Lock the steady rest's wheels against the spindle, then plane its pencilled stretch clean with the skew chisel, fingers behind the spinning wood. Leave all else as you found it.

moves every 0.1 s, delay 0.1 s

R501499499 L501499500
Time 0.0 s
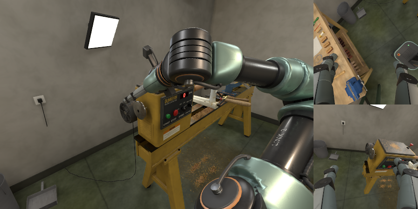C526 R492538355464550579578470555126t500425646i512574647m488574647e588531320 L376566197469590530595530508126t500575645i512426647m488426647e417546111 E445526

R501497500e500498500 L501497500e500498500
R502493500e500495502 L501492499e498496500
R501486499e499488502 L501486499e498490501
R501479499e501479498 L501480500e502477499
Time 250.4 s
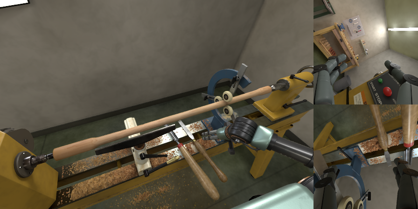C546 R576653343508588547401510499126t500423645i512574647m488574647e626584262 L356650187405474484516412545089t500554646i512447646m488448647e425601152 E483546

R485500493t500513501i500488500m500488500
R473501488499498504500t500513500m500490499
R464504485496497509500t500510500i500489499m500490499
R461507484494496514500t500507500i500489500m500489500
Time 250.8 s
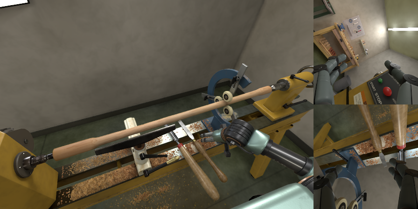C546 R569654340504589546400506497108t500437646i512562647m488562647e622594257 L356650187405474484516412545089t500554646i512447646m488448647e425601151 E483546

R463509485493495517500t500506500i500489500m500488500
R467508486493495518500t500506500i500488500m500488500
R470508487492495518500t500506500i500488500m500489500
R472507486492496519500t500507500i500489500m500488500
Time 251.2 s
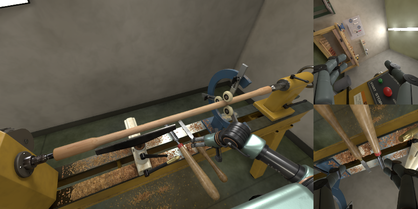C546 R552658333477591535403479491084t500445646i512546647m488547647e618601253 L356650187405474485516412545089t500554646i512447646m488448647e425601152 E483546

R473505485493496519500t500508500i500488500m500488500
R476504484494497518500t500509500i500490500m500489500
R477504482494497519500t500509500i500495500m500495500
R478504480493498520500t500509500i500496500m500496500
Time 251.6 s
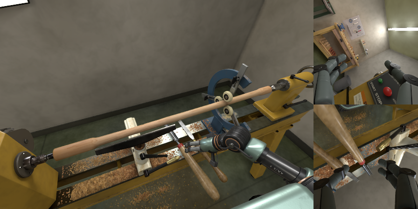C546 R542659327455585526411456489065t500453646i512536647m488536647e619600252 L356650187405474485516412545089t500554646i512447646m488448647e425601151 E483546

R480503479493499519500t500509500
R482503477494500519500t500502500i500496500m500496500
R484504474494500519500t500511498i500490498m500490498
R488506472494502519500t500502500i500499500m500499500
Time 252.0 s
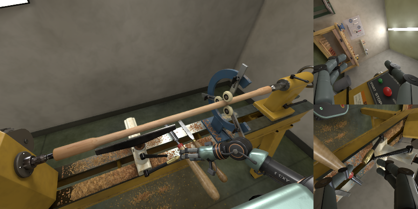C546 R533661318433572518426433494054t500461646i512533647m488532647e619599247 L356650187405474484516412545089t500554646i512447646m488448647e425601151 E483546

R491508469494504519500t500511498i500494499m500494499
R496512465494506518500t500500501i500505501m500505501
R501514462494507517500
R507517460494509516500
